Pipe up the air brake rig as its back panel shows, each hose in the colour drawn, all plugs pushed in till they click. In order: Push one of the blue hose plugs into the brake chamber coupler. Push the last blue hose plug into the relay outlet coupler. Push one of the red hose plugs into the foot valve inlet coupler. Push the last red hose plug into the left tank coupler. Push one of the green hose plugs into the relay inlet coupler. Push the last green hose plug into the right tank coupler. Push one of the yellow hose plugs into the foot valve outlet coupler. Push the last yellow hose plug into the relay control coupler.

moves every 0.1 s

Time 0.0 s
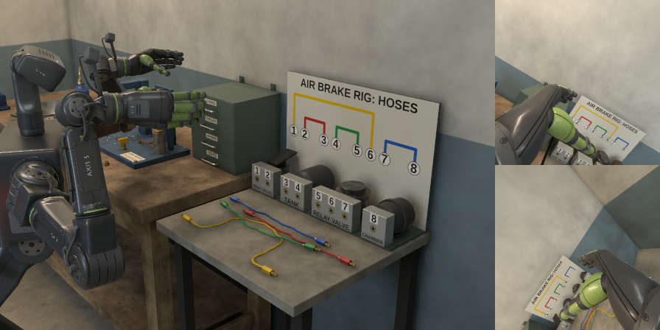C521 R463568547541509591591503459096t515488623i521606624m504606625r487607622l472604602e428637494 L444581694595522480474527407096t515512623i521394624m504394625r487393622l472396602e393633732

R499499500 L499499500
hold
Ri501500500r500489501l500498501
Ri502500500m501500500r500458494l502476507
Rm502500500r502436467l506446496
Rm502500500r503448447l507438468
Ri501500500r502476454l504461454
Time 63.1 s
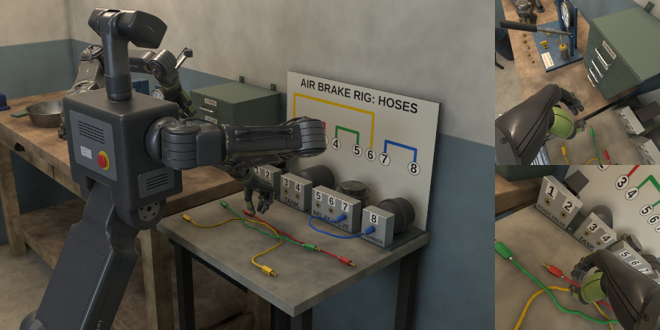C521 R507688661499600500577501564015t515532624i524562625m506562625r490540566l479539559e538608595 L457625700560580497550460424016t515469624i523438626m506438625r490460566l479461559e378582721

R498502500
hold
hold
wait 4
R501499498
hold
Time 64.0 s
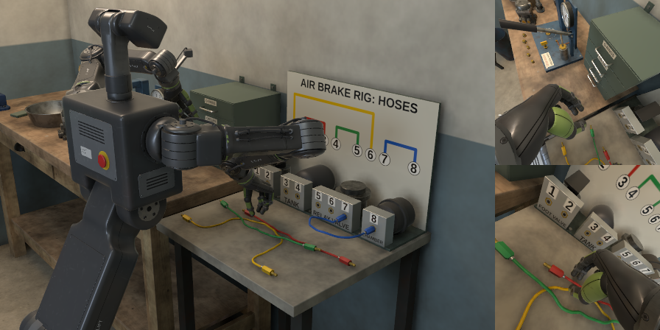C521 R507689661499600501577501563015t515532624i524562625m506562625r490540566l479539559e537609595 L457625700560580497550460424016t515469624i523438626m506438625r490460566l479461559e378582721

hold
R500501502
R500504505
R500507505499500499500
R500509503
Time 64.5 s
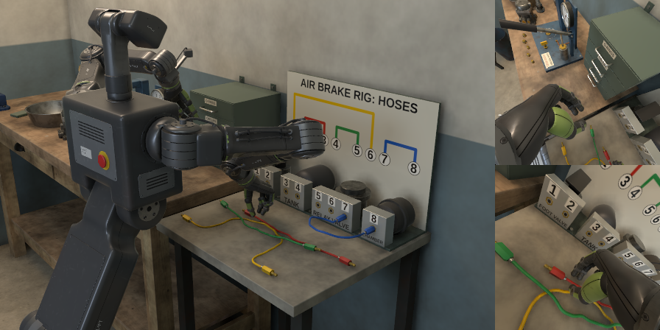C521 R508691663499600500577501563015t515532624i524562625m506562625r490540566l479539559e537610597 L457625700560580497550460424016t515469624i523438626m506438625r490460566l479461559e378582721

R500508500
R500505499
hold
hold
hold
Rt500504500i500495500m500495500
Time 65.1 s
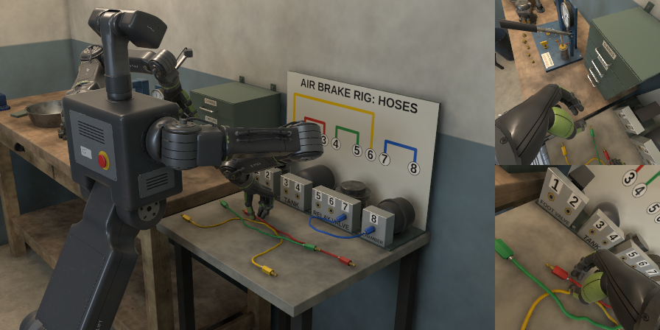C521 R508693664500600500577500563015t515532624i524562625m506562625r490540566l479539559e536612597 L457625700560580497550460424016t515469624i523438626m506438625r490460566l479461559e378582721

hold
Ri500495500m500495500
Rt500504500i500495500m500494500
Ri500495500m500495500
Rt500504500i500494500m500494500
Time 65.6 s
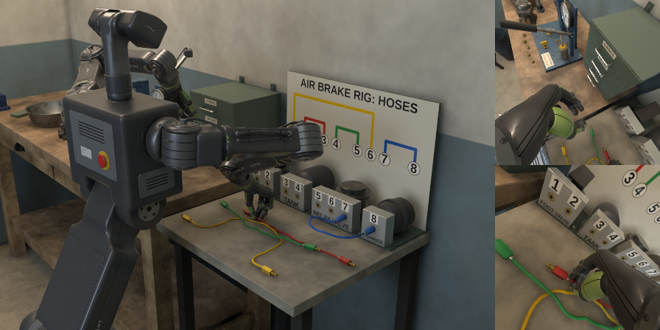C521 R508693664500600500577500563003t515536624i524555626m506555626r490540566l479539559e536612597 L457625700560580497550460424016t515469624i523438626m506438625r490460566l479461559e378582721

Rt500505500i500494499m500494499
Ri500493499m500493499
Rt499504499i499497499m500497498
Rt501523491i496488495m499488493r500501499l500500499
Rt504540479i493479490m497480487r500500497l500500497
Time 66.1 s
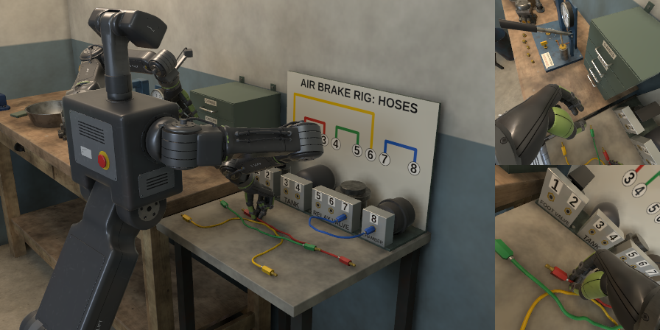C521 R508693664500600500577500563001t516536625i524553626m507551626r490540565l479540559e536612597 L457625700560580497550460424016t515469624i523438626m506438625r490460566l479461559e378582721

Rt507550468i491473486m496475483
Rr500500497
Rm496477484r500500497l501501498
Rt507551467i491474486m496477484l501501498
Rr500500497l501501498
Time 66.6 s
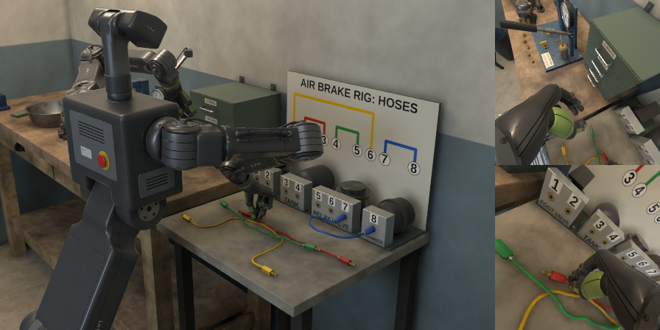C521 R508693663500600500577500563000t516537625i524551626m506548625r490540561l479540555e536612597 L457625700560580497550460424016t515469624i523438626m506438625r490460566l479461559e378582721

Rr500500497l500500498
R500496500500502500500i490474485m496477484l500500498
R502490503499505501500t507551467r500501497l500500498
R502487504498510502500l500501498
R501487502497514503500t506552467
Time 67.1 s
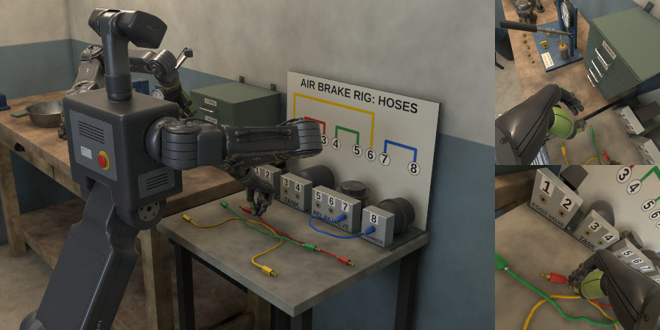C521 R508690665497600498584504555000t517537625i525550626m507548625r490541557l479541552e536610599 L457625700560580497550460424016t515469624i523438626m506438625r490460566l479461559e378582721

R499489500496516503500m496476483r499501499
R498491499496517504500r499502499
R498493500496517504500
R498495501496518504500
R498496502497518504500
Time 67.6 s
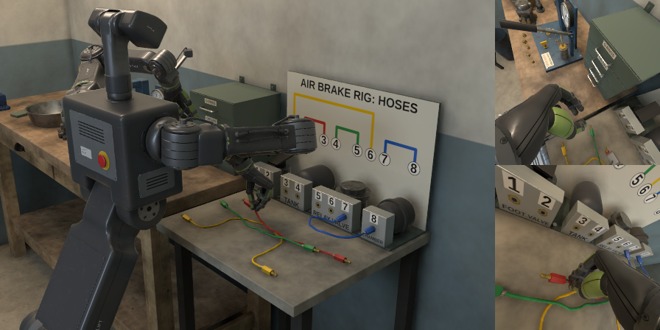C521 R507686665488599493596514524000t517537625i525550626m506548626r490543556l478542551e533611604 L457625700560580497550460424016t515469624i523438626m506438625r490460566l479461559e378582721

R498497502497517505500
R498496503498517505500
R498496504498517505500
R497497504498517505500
R497497504498517505500
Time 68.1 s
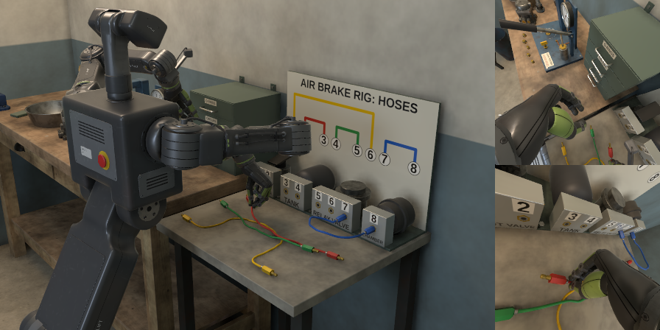C521 R506685668476597495597524492000t516537625i525550626m506548626r490543556l478542551e530613608 L457625700560580497550460424016t515469624i523438626m506438625r490460566l479461559e378582721

R497496505499517505500
R497496506499517505500
R497497506500517505500
R497497506500517505500
R496496507501517506500
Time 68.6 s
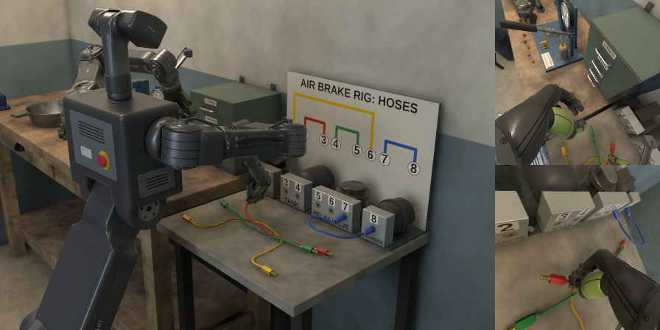C521 R504683672467594502588532464000t516537625i525550626m506548626r490543556l478542551e528615612 L457625700560580497550460424016t515469624i523438626m506438625r490460566l479461559e378582721

R496496508501518506500
R497497508501518505500
R496497508501517505500
R496497509502517505500
R497496510503517505500
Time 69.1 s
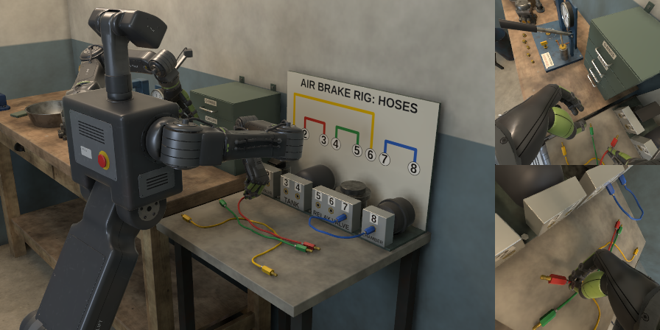C521 R501682678460590518565542437000t516537625i525550626m506548626r490543556l478542551e526618614 L457625700560580497550460424016t515469624i523438626m506438625r490460566l479461559e378582721

R497497510503517505500
R496497510503517505500
R497498511503517505500
R499500512503517504500
R500501511503516504500
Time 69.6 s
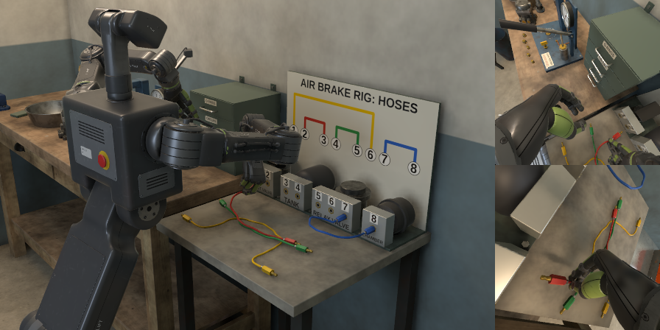C521 R500681686461585536538550423000t516537625i525550626m506548626r490543556l478542551e524621615 L457625700560580497550460424016t515469624i523438626m506438625r490460566l479461559e378582721

R502502509503513503500
R503501507503509502500
R503501505502506501500
R502500503501503501500
hold
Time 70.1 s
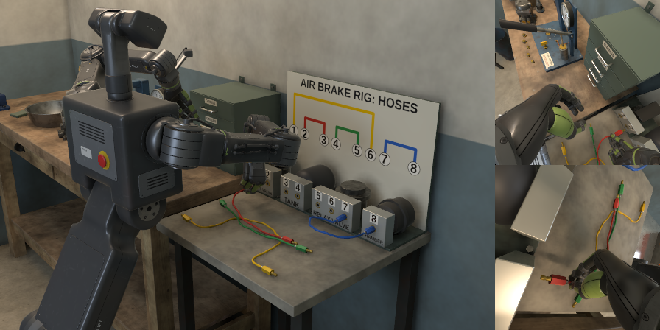C521 R502682690463582543526554420000t516537625i525550626m506547626r490543556l478542551e523622616 L457625700560580497550460424016t515469624i523438626m506438625r490460566l479461559e378582721

hold
hold
R500499499500501500500
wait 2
R500499498
hold
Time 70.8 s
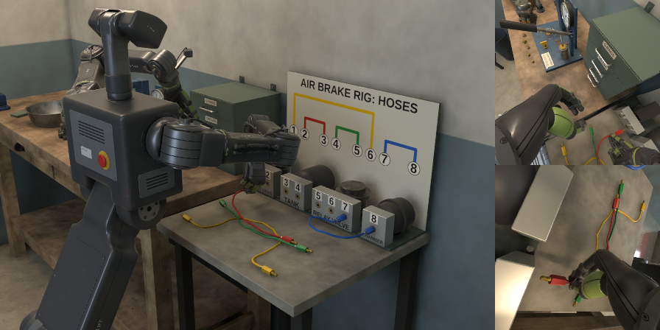C521 R502682690463582543526554420000t516537625i525550626m506547626r490543556l478542551e523622616 L457625700560580497550460424016t515469624i523438626m506438625r490460566l479461559e378582721

R500499499499499502500
R500499499496499505500
R500499500495499506500
R500498500495499506500
R500498499496499505500
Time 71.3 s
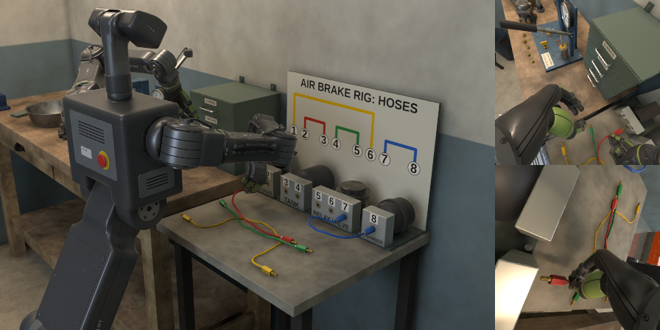C521 R502682690457582538523551417000t516537625i525550626m506547626r490543556l478542551e520622619 L457625700560580497550460424016t515469624i523438626m506438625r490460566l479461559e378582721

hold
R500499498499500501500
hold
R500499499
hold
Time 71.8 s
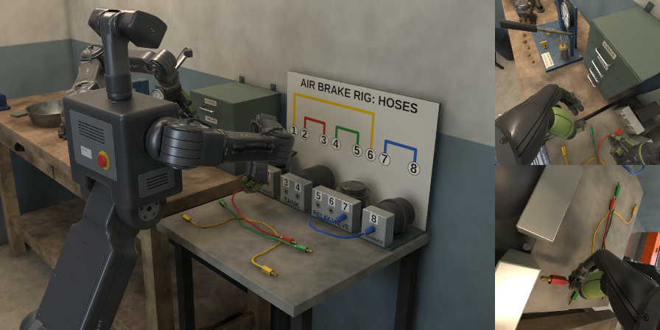C521 R502682690453581535522549416000t516537625i525550626m506547626r490543556l478542551e519622620 L457625700560580497550460424016t515469624i523438626m506438625r490460566l479461559e378582721

hold
hold
R501499497 B500500501
R503499495500501500500 B500500504
R506499493500502500500 B500500509
R508498491500503500500 B500500513
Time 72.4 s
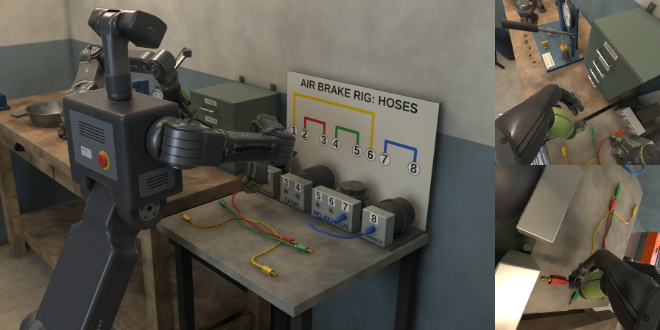C521 R502682690454581535522549416000t516537625i525550626m506547626r490543556l478542551e520622620 L456625701560580498551460424016t515469624i523438626m506438625r490460566l479461559e377582721

R510499488500503500500 B500500516
R511499487500504500500 B500500518
R512499487500504500500 B500500520
R512498487500504500500 B500500520
R511499488500504500500 B500500519
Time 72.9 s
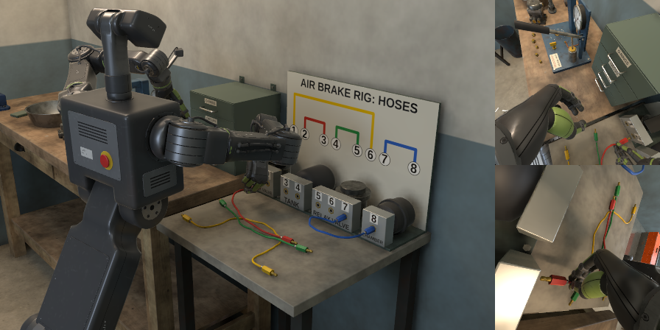C521 R502682690454581535522549416000t516537625i525550626m506547626r490543556l478542551e525623620 L449625703560580502556460428016t515469624i523438626m506438625r490460566l479461559e368582718

R510499489500503500500 B500500516
R508499491500502500500 B500500512
R505498494 B500500508
R502499496500501500500 B500500504
R500499498
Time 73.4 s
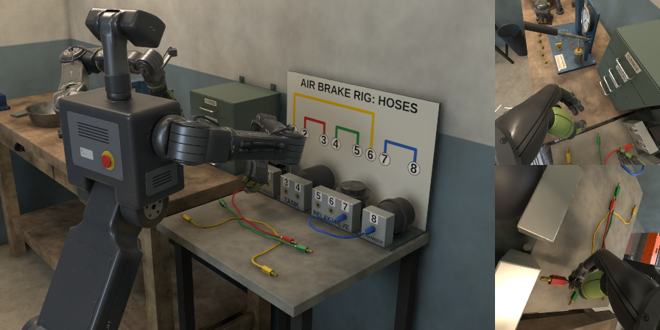C521 R502682690454581535522549416000t516537625i525550626m506547626r490543556l478542551e527623621 L444625704560580505559460430016t515469624i523438626m506438625r490460566l479461559e364582715

R500499499
hold
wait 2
R501499500
R503499501
R504499502500501500500
